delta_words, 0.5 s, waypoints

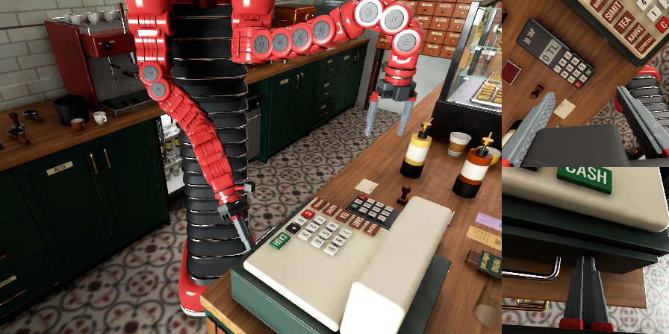R 6 643 607, 41 72 -57, -63 -23 -74, 0. L 366 368 774, 0 100 0, -100 0 -8, 80. Camera 1642, 0 53 85, 100 -1 0

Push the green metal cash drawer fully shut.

R left 19 up 14 away 15 tipaway 0 open 40 L right 2 down 1 near 1
